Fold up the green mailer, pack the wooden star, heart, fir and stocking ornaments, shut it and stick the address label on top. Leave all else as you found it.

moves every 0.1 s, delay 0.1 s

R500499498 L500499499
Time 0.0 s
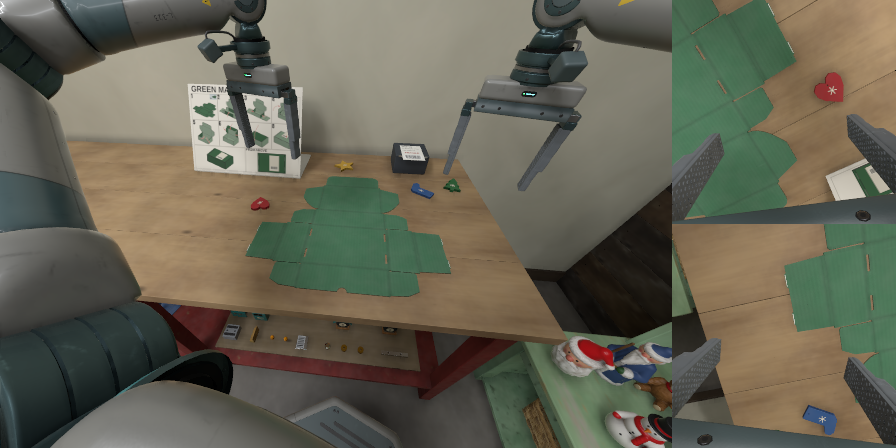C543 R576564347500600500411500545128e620508274 L461563378500600500411500545128e390509334 E526543

R500497499 L500497499
R500492499e499495502 L500492499e502493502
R500485499e499487502 L501484498e502485502
R501477498e500479502 L501476498e502477502
R501471498e499474501 L501470498e502472501
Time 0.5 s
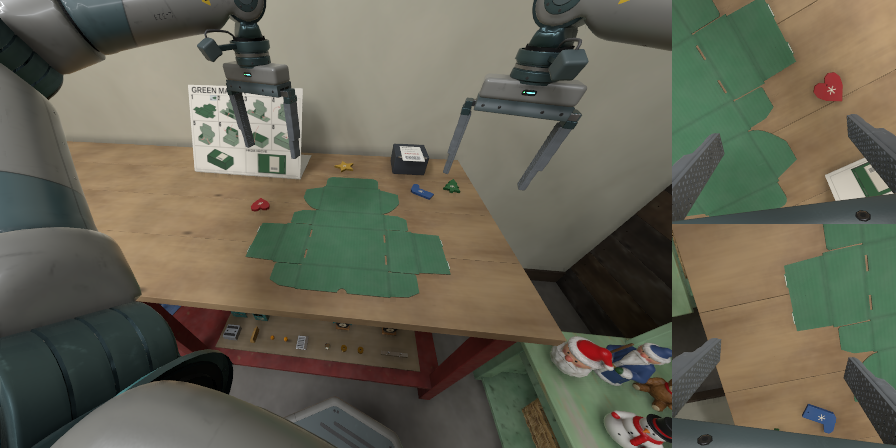C543 R576563347500600500411500545128e620508274 L461563378500600499411500545128e390509333 E526543

R501466498e498471501 L500465498e503470501
R500465499e497471501 L500465499e503470501
R500467499e498472502 L500467499e503471501
R500470498e499473502 L501470499e503472502
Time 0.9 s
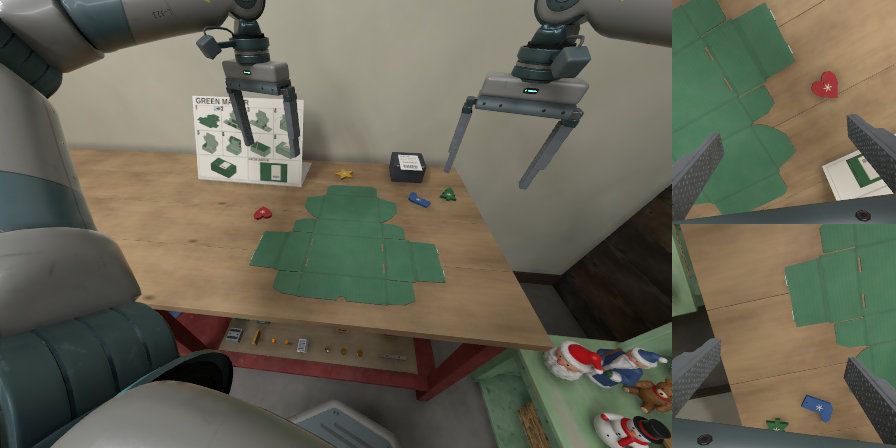C543 R576562347500600500411500545128e620508274 L461562378500600500411500545128e390509333 E526543

R501471498e499474502 L501471498e502472502
R501472498e499474502 L501471498e502472502
R501473498e499474502 L501472498e502472501
R500472499e499474502 L500471499e502472501
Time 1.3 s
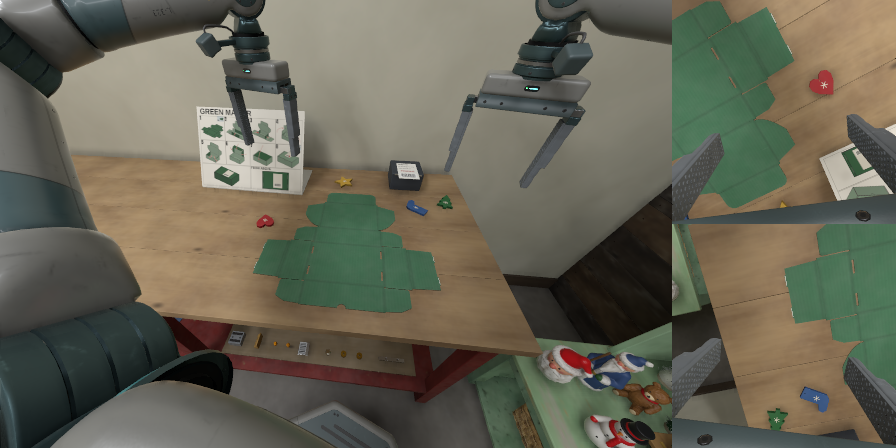C543 R576562346500600500411500545128e619506274 L461561378500600500411500545128e390507333 E526543

R500472499e499474502 L500472499e502472502
R500471499e499473502 L500470499e502472502
R501472498e499473502 L501471498e502472502
R501475498e500475502 L501474498e502473502
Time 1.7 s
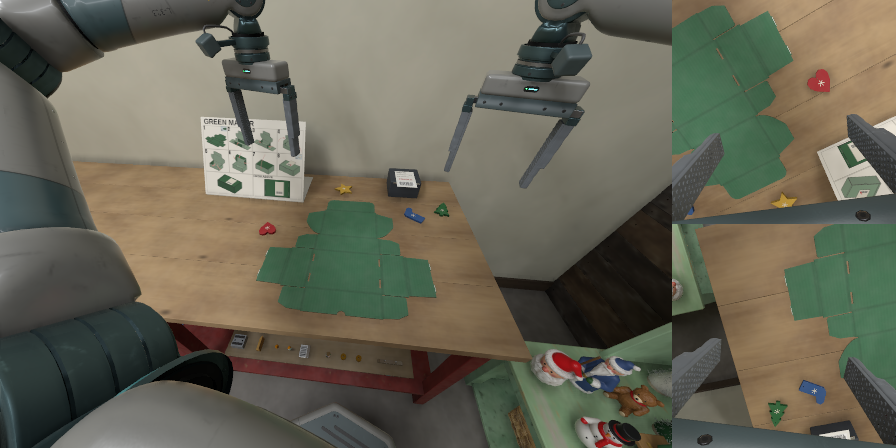C543 R576562347500600500411500545128e619506274 L461561378500600500411500545128e390508333 E526543

R501480498e501480502 L501481498e501477502
hold
L500495499
hold
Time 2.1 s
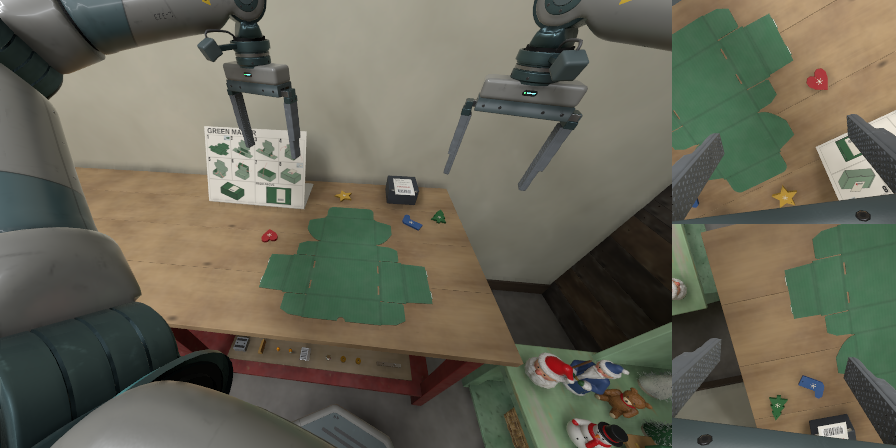C543 R576564347500600500411500545128e620508274 L461563378500600500411500545128e390509334 E526543

hold
hold
hold
hold
B500499504
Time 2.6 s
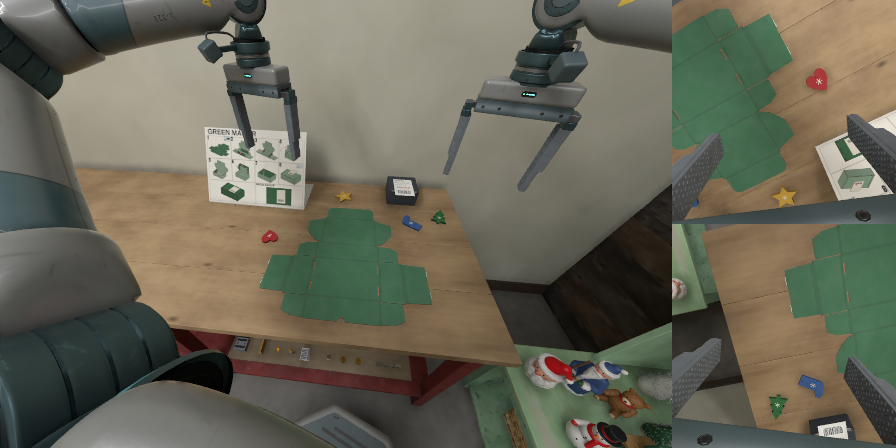C543 R576564346500600500411500545128e620508274 L461563378500600500411500545128e390509333 E526543

B498496517
B497492535
B496489551
B495487560
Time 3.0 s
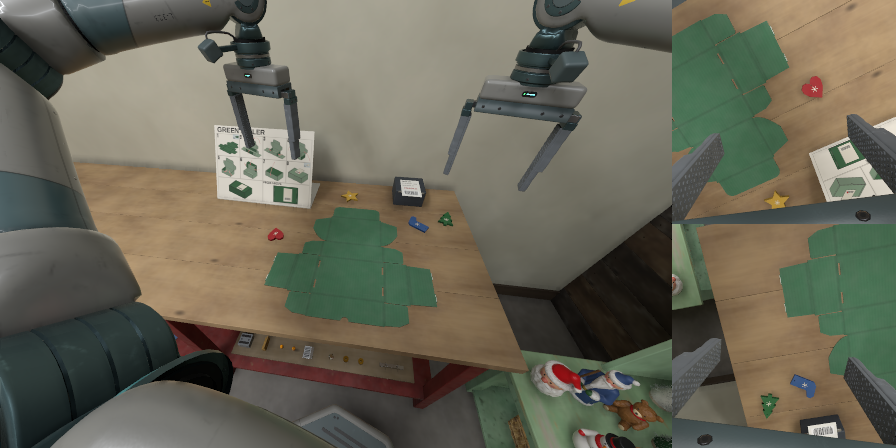C543 R576564346500600500411500545128e619508276 L461563378500600499411500545128e387509330 E526543

B494486562
B495487558
B496489549
B497492533
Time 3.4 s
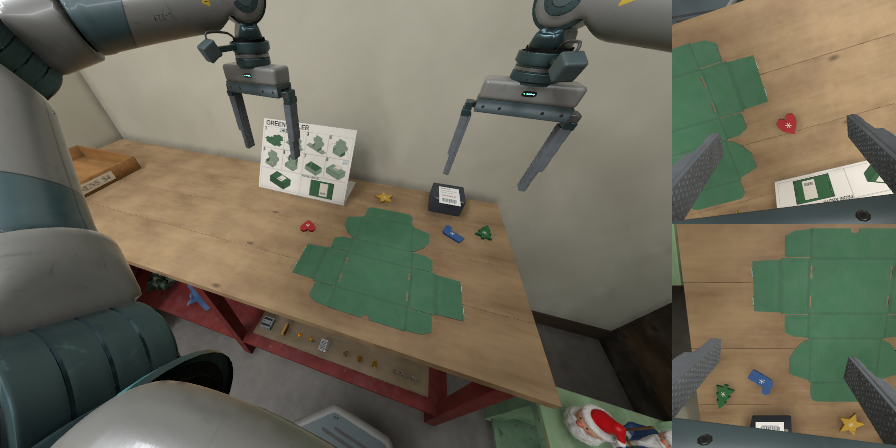C543 R576564346500600500411500545128e620508274 L461563378500600500411500545128e390509334 E526543

B499497515
hold
hold
hold
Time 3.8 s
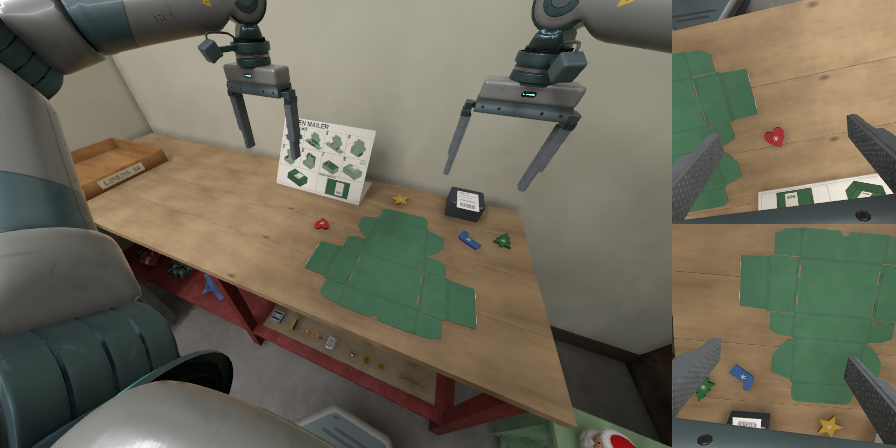C543 R576564347500600500411500545128e620509274 L461563378500600500411500545128e390509334 E526543

hold
hold
hold
hold
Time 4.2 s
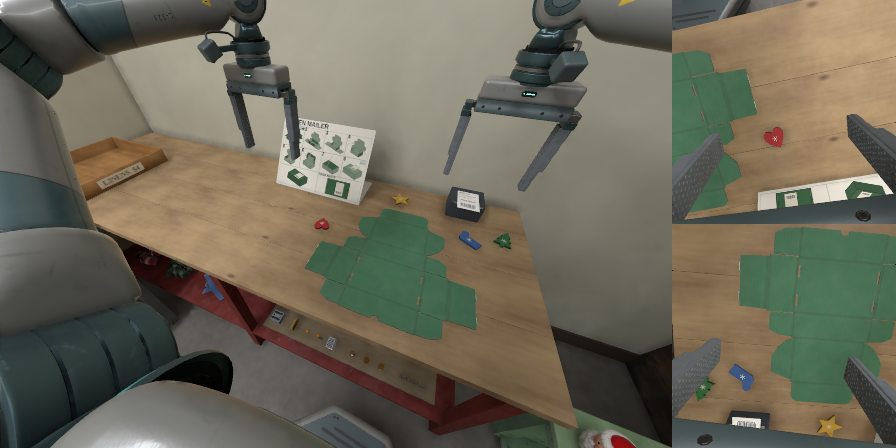C543 R576564346500600500411500545128e620508274 L461563378500600500411500545128e390509334 E526543

hold
R490523495505499498460 L515517507500488500460
R479546490510499496460 L529535515500477500460
R470565487514499494460 L540551522500468500460
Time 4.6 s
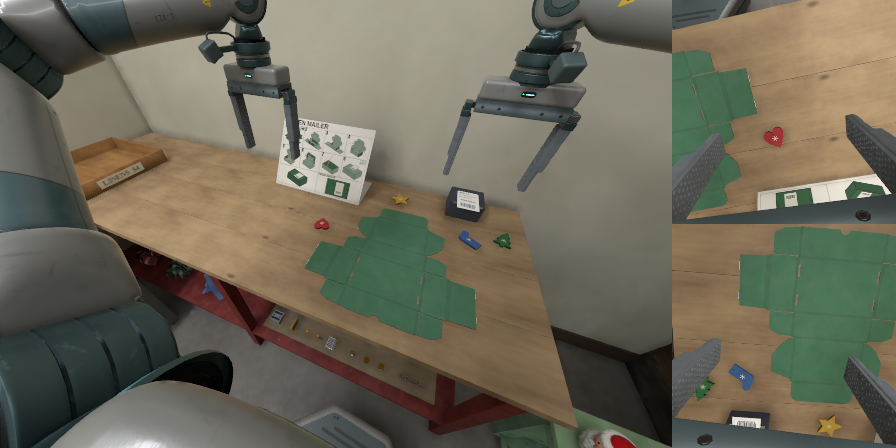C543 R576565346501600501411500545116e621509274 L462564379500600500410500543110e391509334 E526543

R468571486515498494472e507518504 L545556525500465500460e540514531
R466571486515498494500 L546557525501463500460
R464571485515498494500 L545557525501463500482
R464571484515498494500 L545557525501463499500
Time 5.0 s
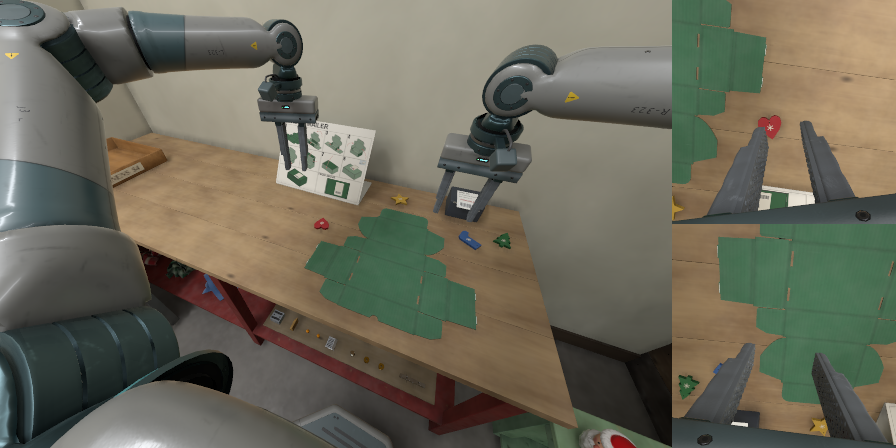C543 R566587343508598517410500544060e623514275 L475581387499600499400499506034e402512343 E526543

R465571484515498494500 L545557526501463499500
R465571485515497494500 L546557526501463499500e550526527
R465570485516497494500 L546558526501463499500e552533527
R464570485516497494500 L546558525501463499500e554534524
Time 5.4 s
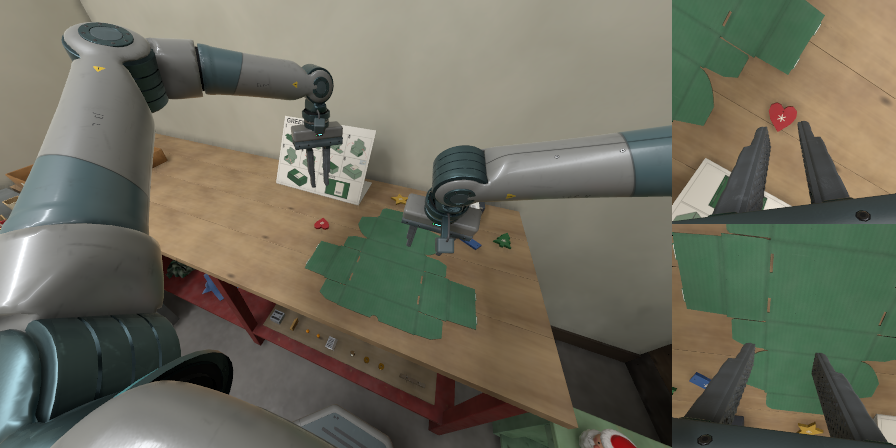C543 R553614338517592535409501541060e615526286 L492603396499600499408499460030e423520354 E526543

R466569486515498494500 L546558525502463500500
R475566489511499496500 L546557525502463500500
R485560493 L546557525502463500500
R494548496 L544556524501465499500
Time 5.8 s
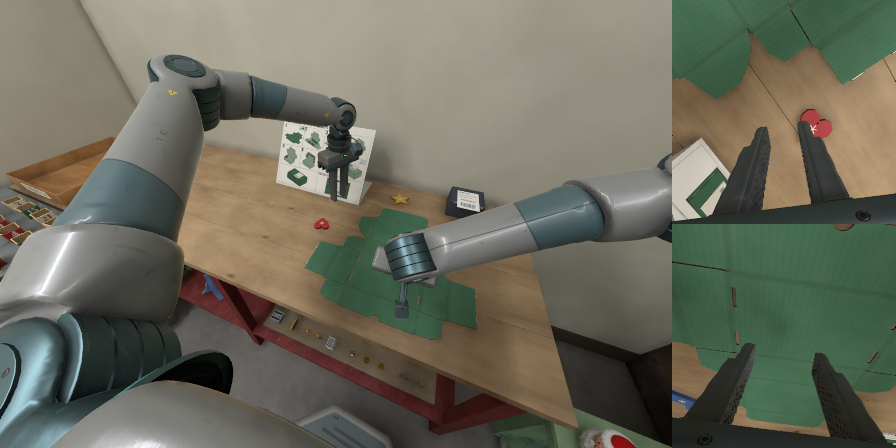C543 R544634334521585548408501540060e605539296 L504619404499600499428499430030e437528359 E526543

R498536498 L541556521501469499500
R500525499 L531553513502478499500
R500518499 L520549505
R500513499 L510533500
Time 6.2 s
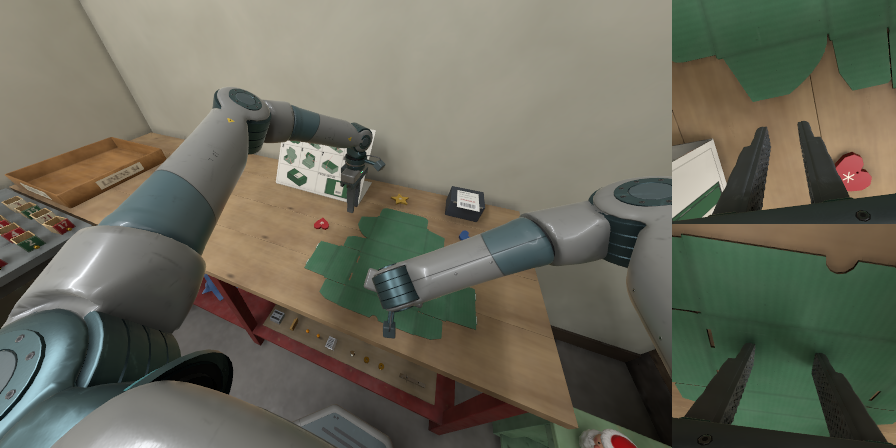C543 R542648334522584550408500540060e601551299 L518640411499600499459499409030e456544362 E526543

L505519500
hold
hold
hold
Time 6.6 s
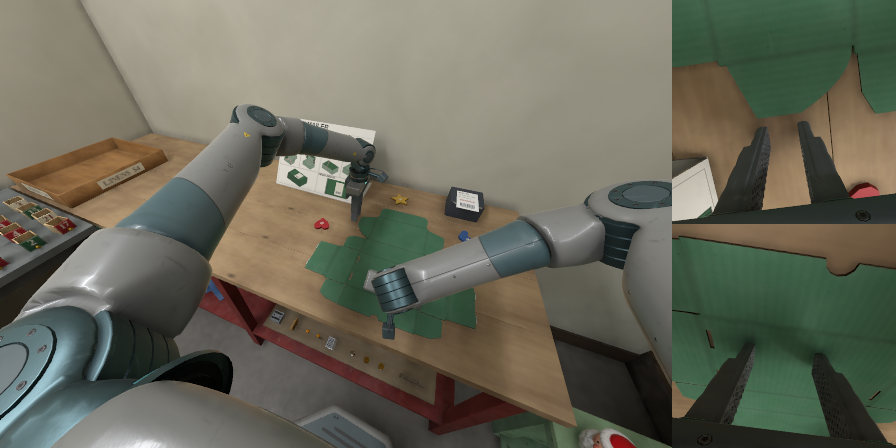C543 R542648335522583552408500540060e601552300 L520647412500600500461500408030e458547363 E526543

L500499500
hold
hold
L499498500
Le503498500
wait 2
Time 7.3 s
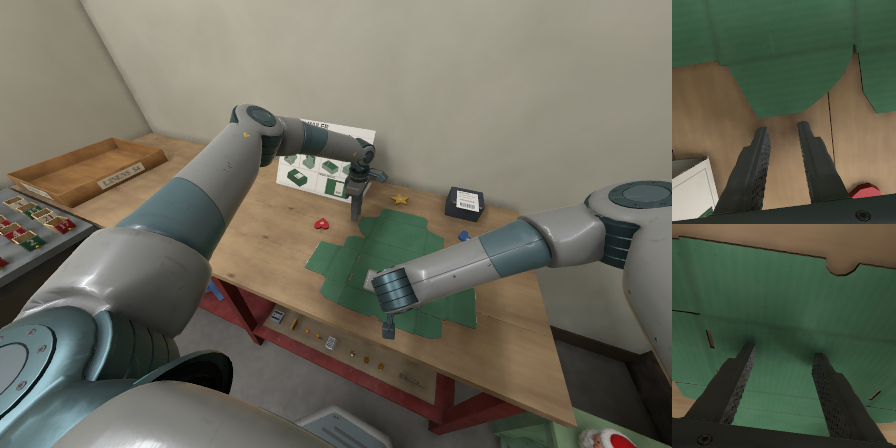C543 R542648335522583551408500540060e601552300 L520647412500600501461500408030e458547363 E526543

hold
R500513499
hold
L500504500499501500500
L501511501499502500500
L504514500500504500500
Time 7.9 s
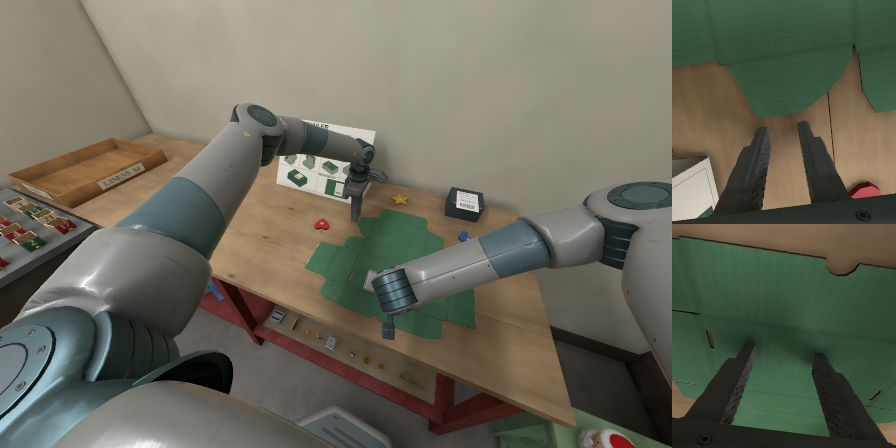C543 R542648335522583551408500540060e601552300 L520647412500600500461500408030e458547363 E526543

L509510498500508500500
L510505496501508500500
L507501497501506500500
L506499498505503497500
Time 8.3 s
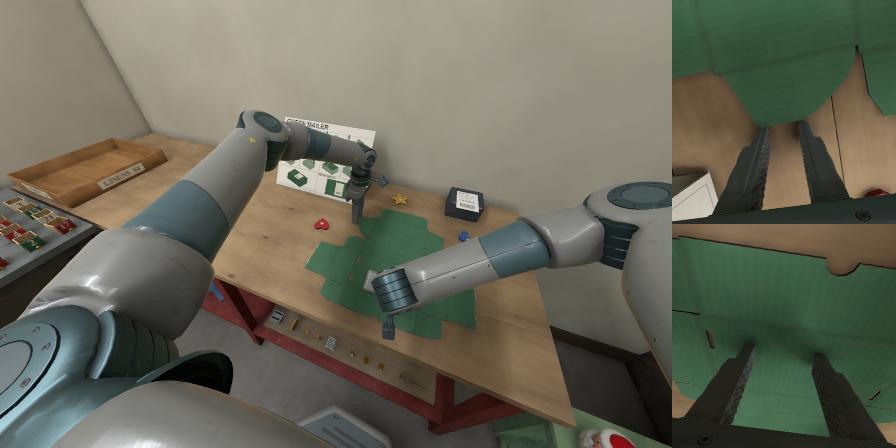C543 R542648335522583551408500540060e601552300 L521650412500600500455500411030e460550363 E526543

R500513499498499501500 L505497497511502494500e476490501
L505496496514498492500e468489501
L506497495512493492500
L506498495505488495500
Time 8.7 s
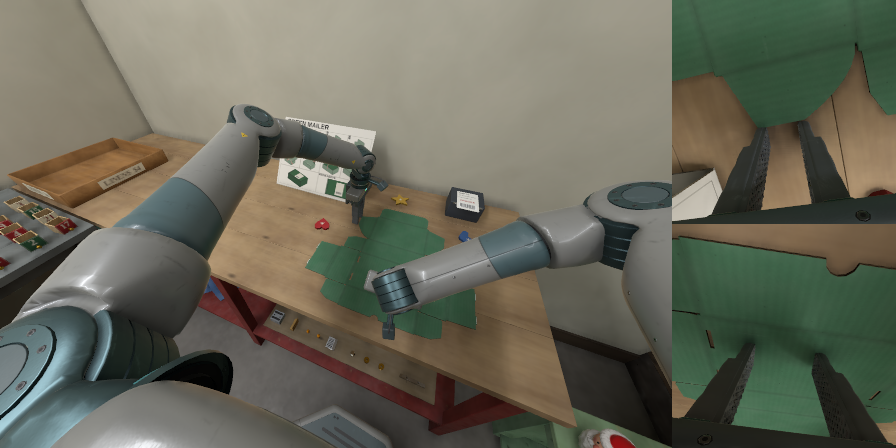C543 R542648335523583552408500540060e602552300 L522649412504599513455514412030e453546363 E526543

L506499495498486498500
L505499496491488501500
L505498496484492503500
L505497496478496504500
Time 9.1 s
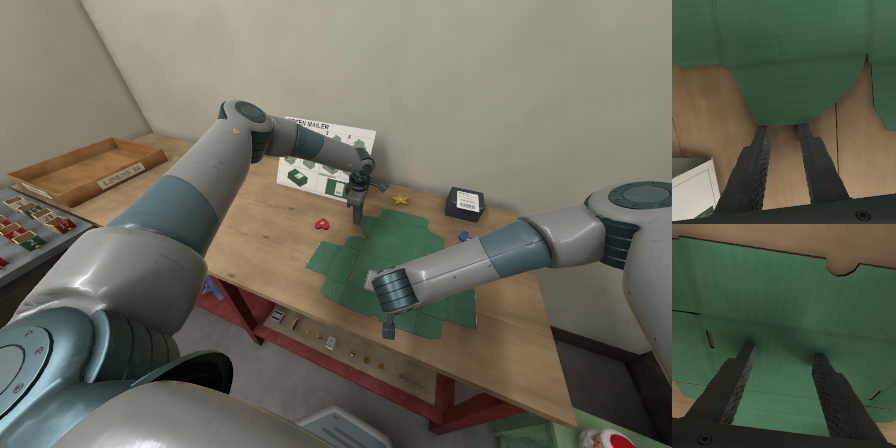C543 R542648335523583551409500540060e602552299 L522649411504599514466515407030e454546363 E526543

L505496496476500503500
L507494496482505498500
L508492496491508492500
L509490496500507485500
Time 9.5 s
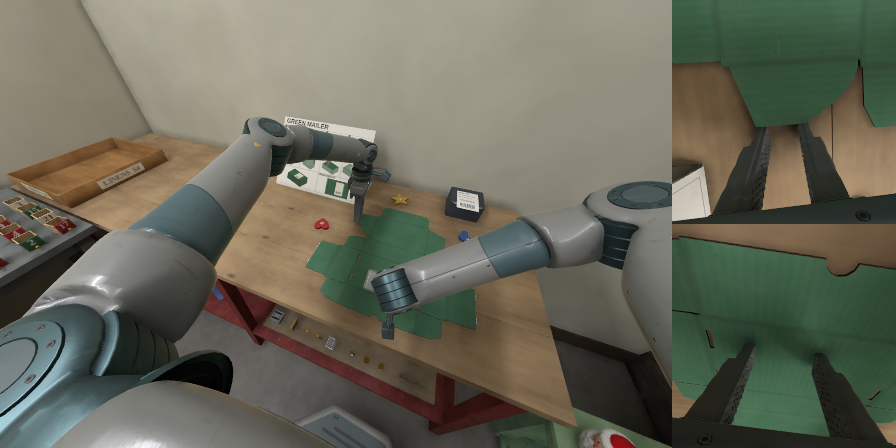C543 R542648335523583551409500541060e601552299 L523648411500600491468491406030e464554362 E526543

L510488495503504480500
L513487493501501477500
L517486491497500478500
L520487490496499484500
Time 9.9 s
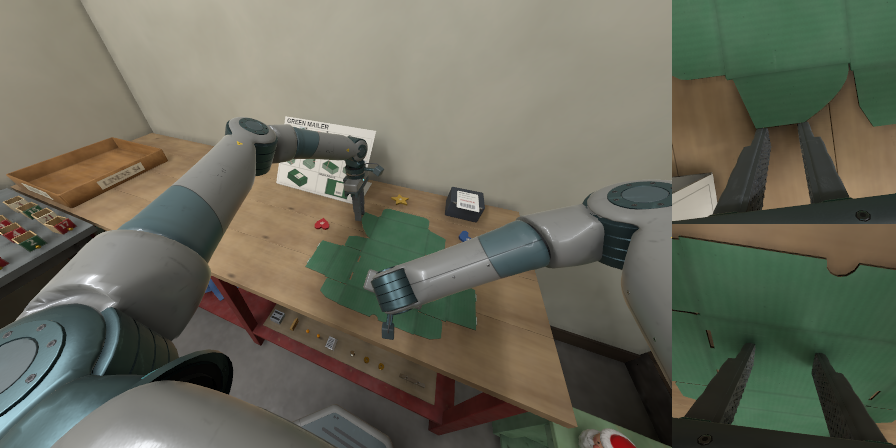C543 R543648335523583551409500541060e602552299 L525645410517598491461498408030e452553363 E526543

L523488489496500490500
L526489489
L528491488
L529496488
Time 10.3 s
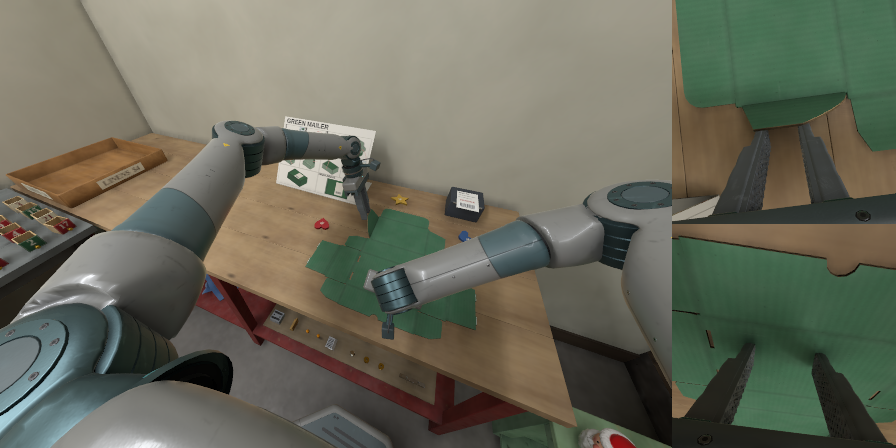C543 R542648335523583552409500541060e601552300 L532641407531594487461500408030e449554364 E526543

L525499489500499500500
L507491497499497500500e505493499
L489482504496492500500
L481481507489478501500
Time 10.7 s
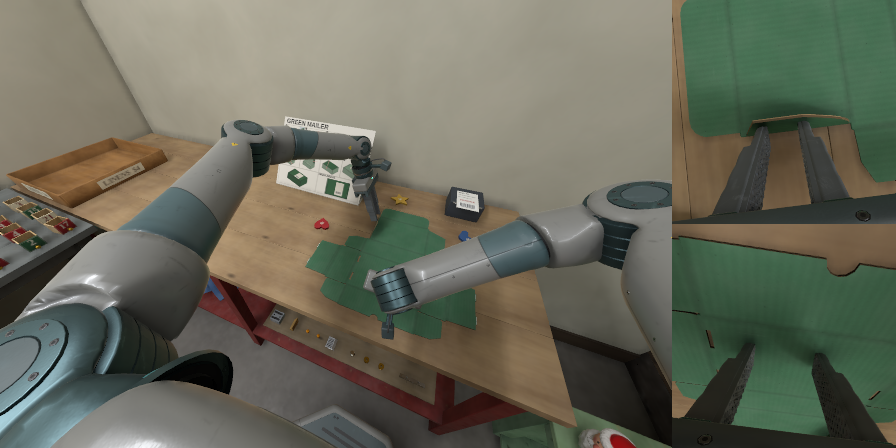C543 R542648335523583551409500541060e601552300 L538640404531594487461500408030e452554364 E526543

L483487505482463503500
L488494504476453504500
L491497503474448504500
L492498503474447504500
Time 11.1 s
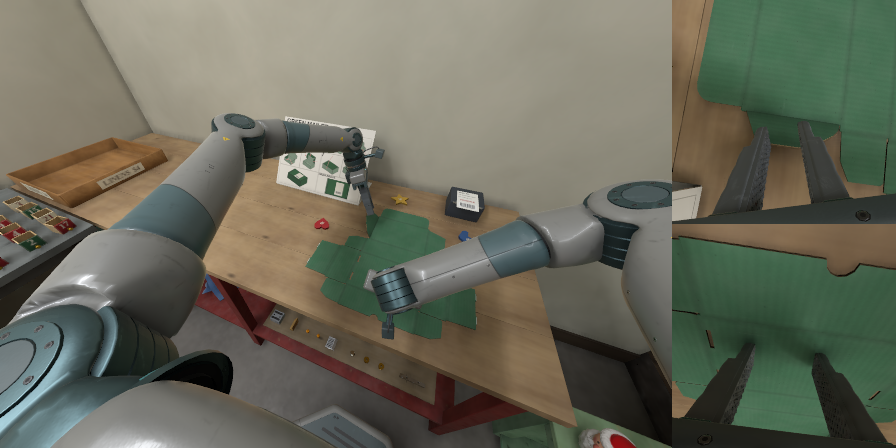C543 R542648335523583552409500541060e601552300 L533634406535592481501480402030e448552364 E526543

L492497503474447504500e491499500
L491497504474447504500
L492498504474449504500
L495503503477455503500
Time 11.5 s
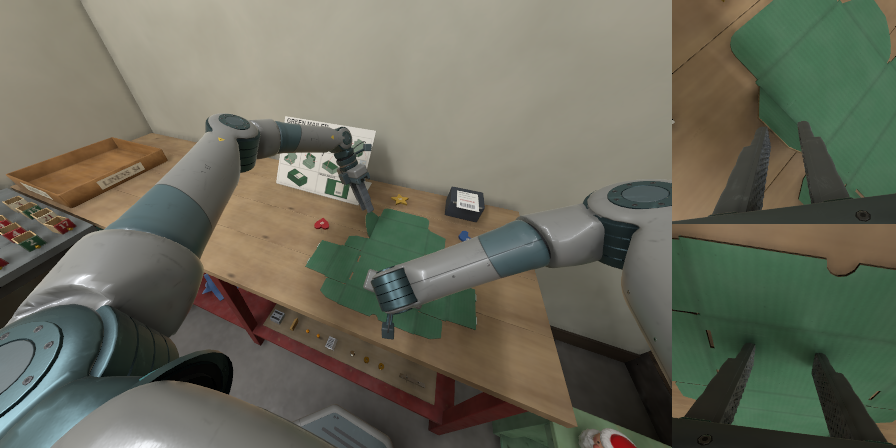C543 R542648335523583552409500541060e601552300 L530634408543588478556455430030e443551363 E526543

L500509501481465501500
L507517498488478499500
L513523494493489498500
L518526492
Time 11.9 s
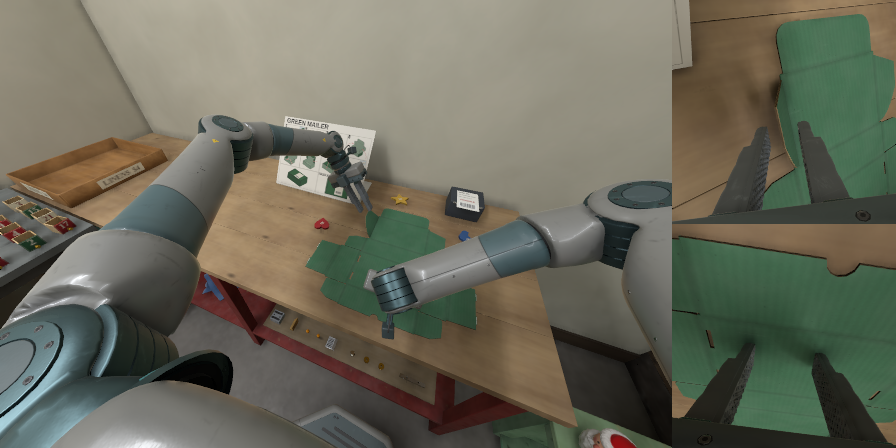C543 R542648335523583552409500541060e601552300 L529636408550584479576446464030e441552363 E526543

L519524492
L515517494
hold
hold
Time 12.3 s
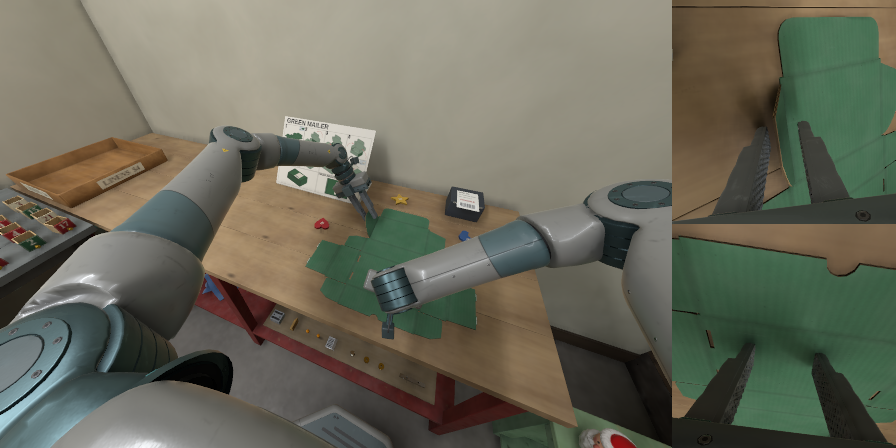C543 R542648335523583551409500541060e601552300 L535644406552583478576444468030e445558363 E526543

L501500499
hold
L500500499500500500470
hold
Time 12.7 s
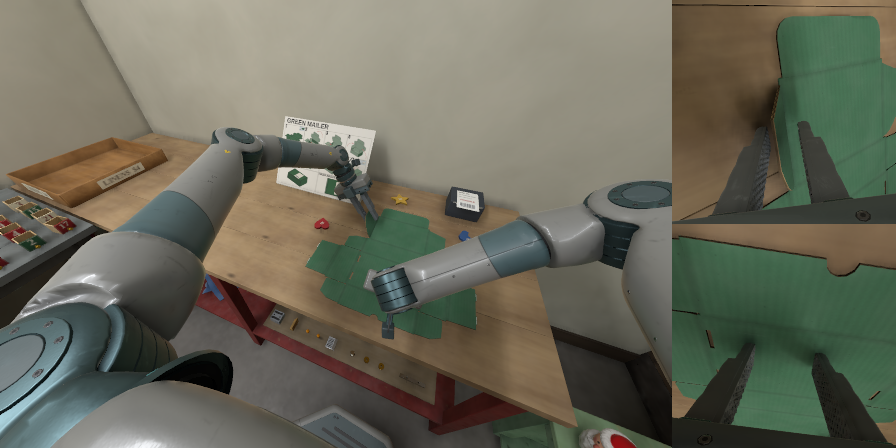C543 R542648335523583552409500541060e601552300 L535644406552583478576444468030e445558364 E526543

hold
L500501500
hold
L499492499502500498500
L499478496506501495500
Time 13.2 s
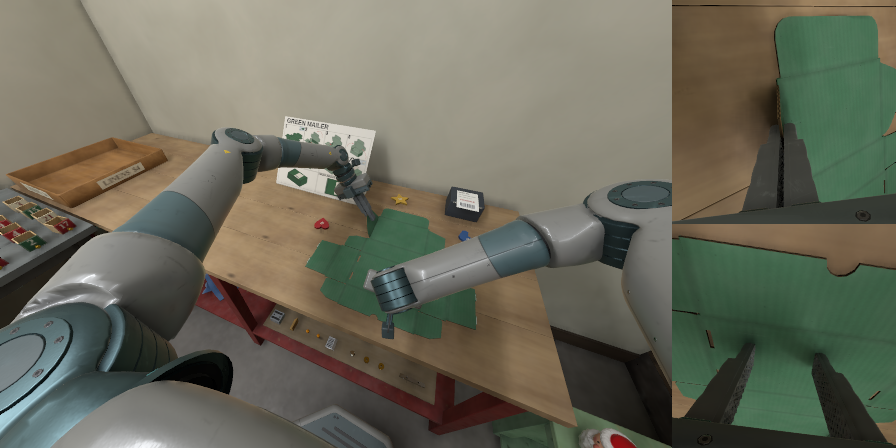C543 R542648335523583552409500541060e601552300 L535644406552583478576444467002e444558364 E526543

L496465492509502490500
L493457487510502485500e447483493
L489455480510504479500e435494488
L485454471510506474500
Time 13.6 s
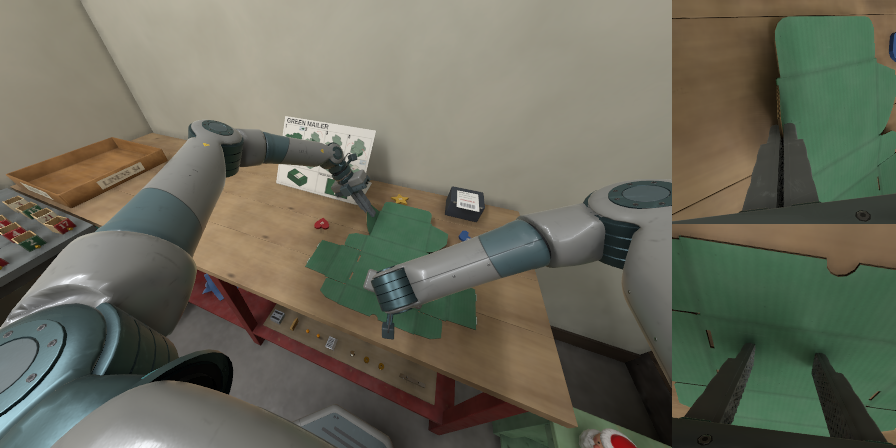C543 R542648335523583552408500540060e601552299 L534635403562578488569439460002e427552361 E526543

L482457462513509470500
L479461454516512468500
L479467451519513468500
L480477451520513472500
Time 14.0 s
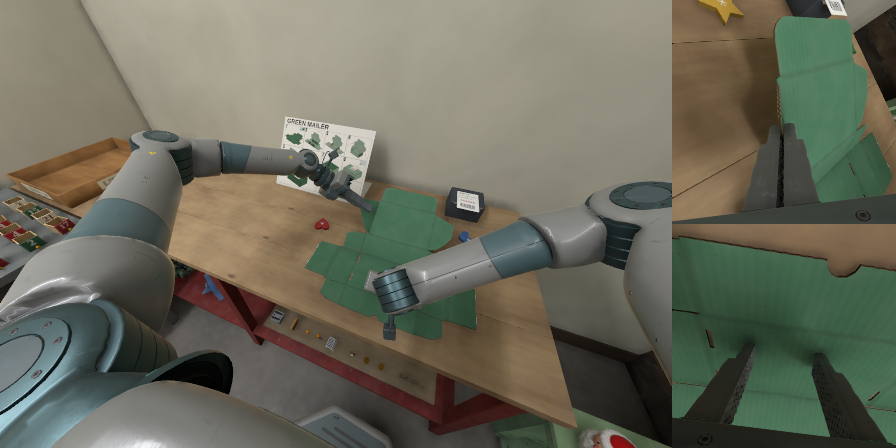C543 R542648334522583551408500539060e602552299 L528622393584554495542430442002e400563351 E526543

L481486454521512476500e455546466
L483491456521511479500e464541468
L484497458522512480500e472542470
L485502460523513480500e480543472
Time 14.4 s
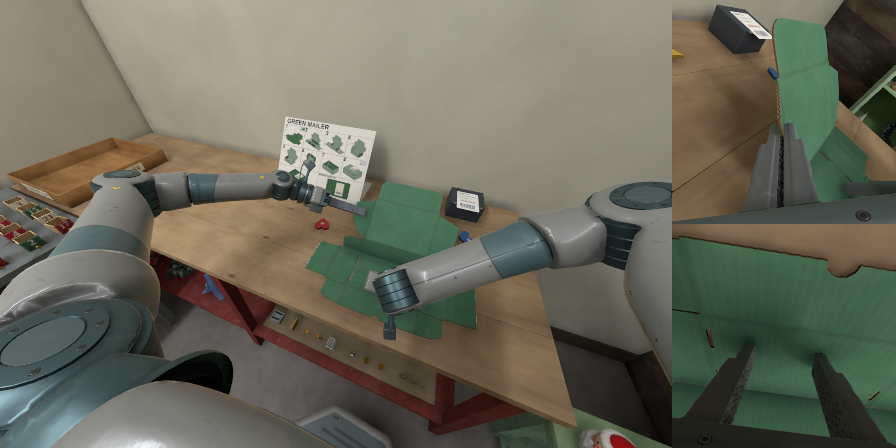C543 R543648335522583552408500539060e602552299 L523616382594532494517438423002e389573343 E526543

L485506461523515480500
L485512461525516480500
L484519459529518479500
L485523460531519480500
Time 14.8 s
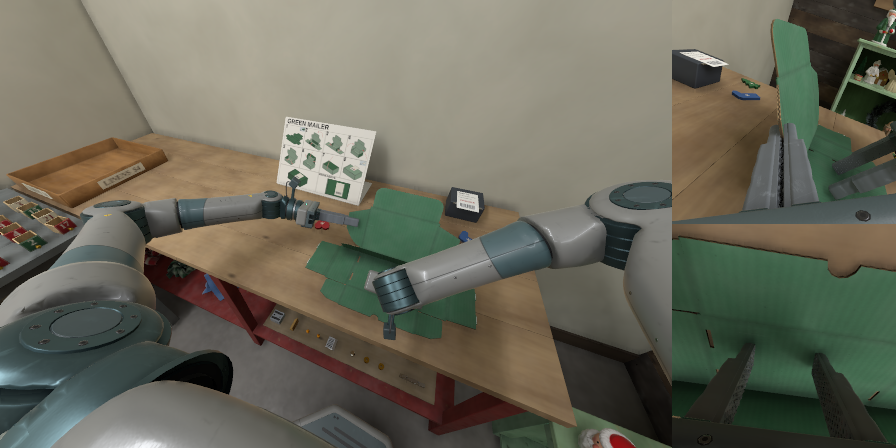C543 R543648335522583552408500539060e602552300 L516617368598511483488464407002e382590333 E526543

L487525466530518482500
L491526473525515486500
L493529479518512491500
L496528486511508495500
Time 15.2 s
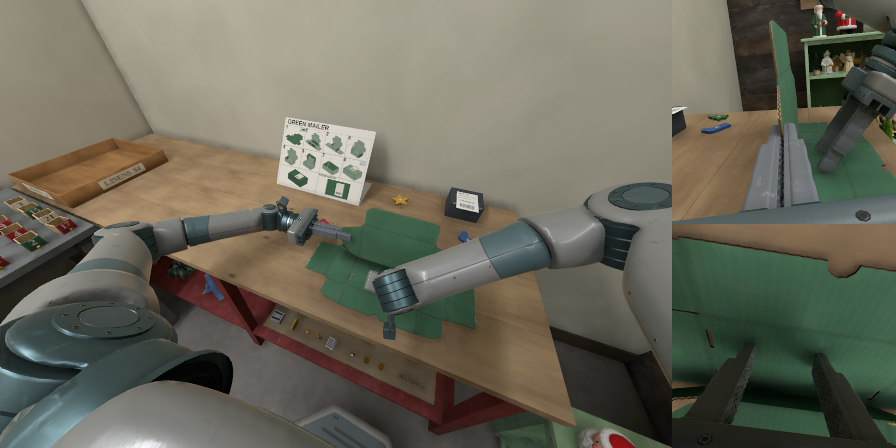C543 R543648336522582552408500539060e602552300 L512621359594499467467501406002e385599331 E526543

hold
L500523495501503502500
hold
hold
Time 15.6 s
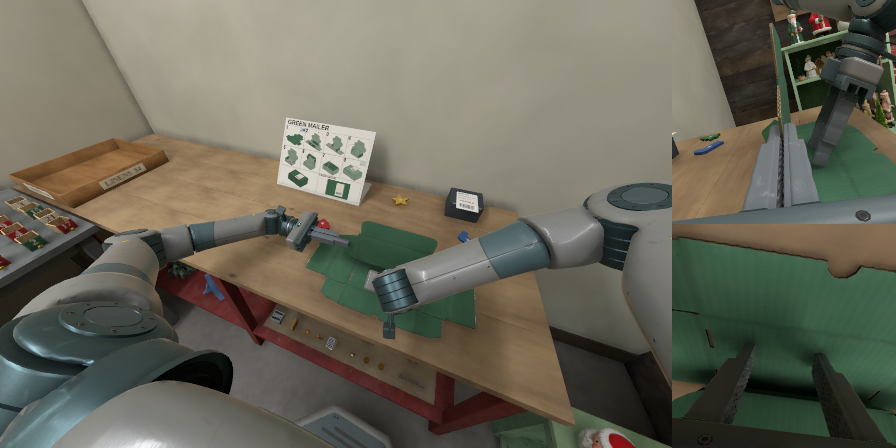C543 R543648336522582552408500539060e602553301 L511623357592497462463511408002e387602331 E526543

L502514500
hold
hold
hold
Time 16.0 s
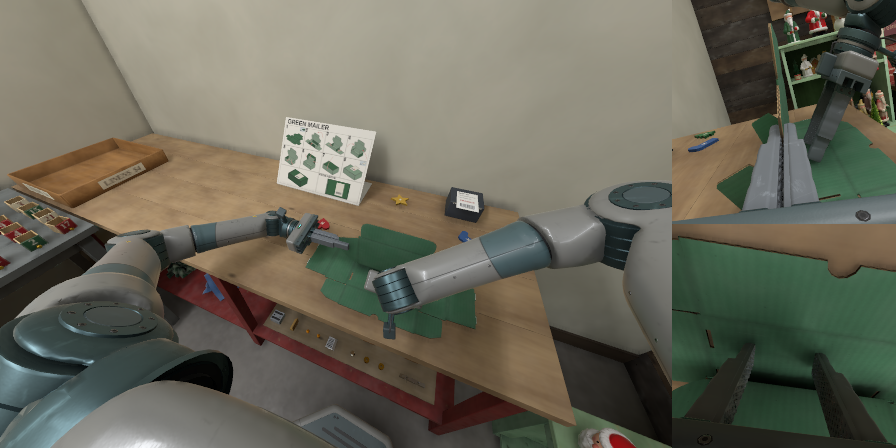C543 R543648336522582552408500539060e602552300 L511625356592497461461510408002e387602331 E526543

L503496503502500503500
L505483507504501503500
L509472516509507502500e515484522
L513468525514515501500e536484536
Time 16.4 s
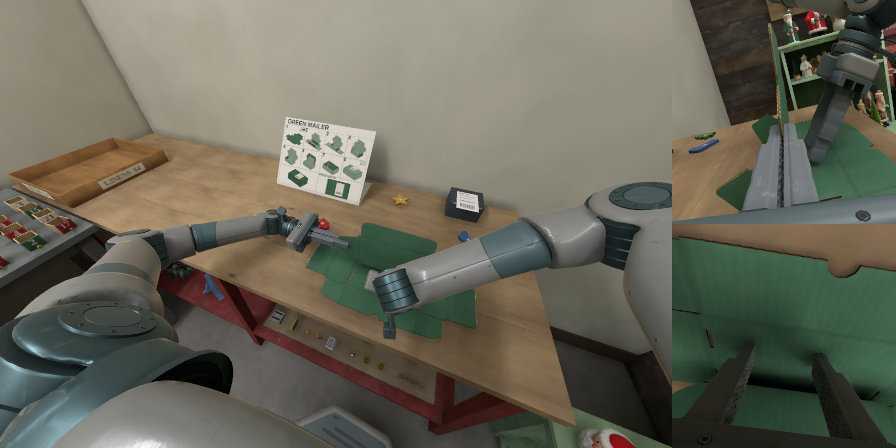C543 R543648335522583552408500539060e602552300 L511623357592497460461511409002e387602331 E526543

L516474531519524502500
L518483534519526503500
L517490532504512506500
L515495529486493510500
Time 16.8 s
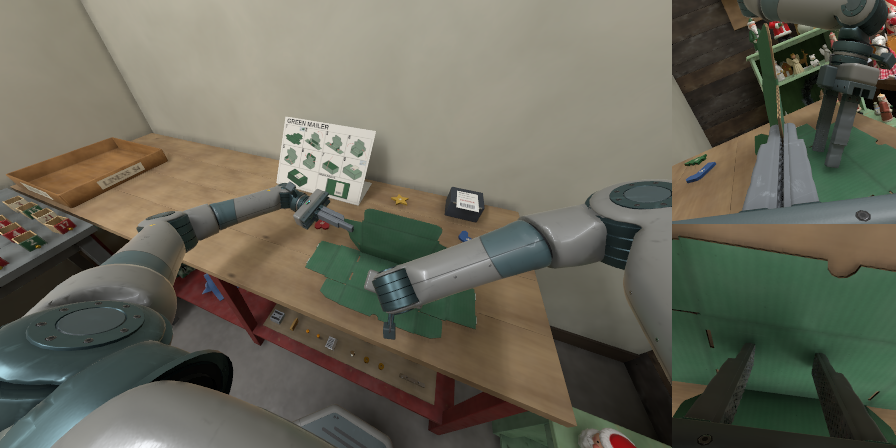C543 R542648335522583552408500539060e602552300 L515613366578505438439526425002e408597346 E526543

L513498526472478513500
L510499524467472514500
L507499517475479511500
L504499510486488507500
